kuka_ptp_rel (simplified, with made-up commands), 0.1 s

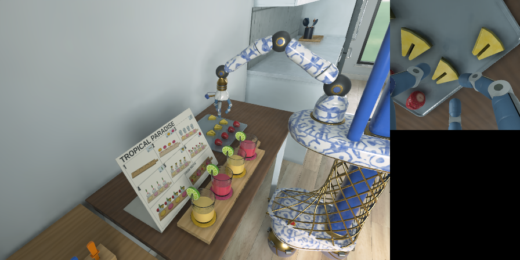R joints -5 51 10 77 -10 53 92, 613 110 74, 1 0 -100, 28 -96 1, 46, tips 0 -45 147, 12 7 147, -29 17 147. Torso joints 592. Base. Camera 47 1195 691, 49 -70 -52, -83 -56 -4

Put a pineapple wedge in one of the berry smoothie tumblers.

PTP_REL {A1 -0.05, A2 0.60, A3 -0.20, A4 -0.09, A5 0.21, A6 -0.31, A7 0.54}
GRIP(46.4)
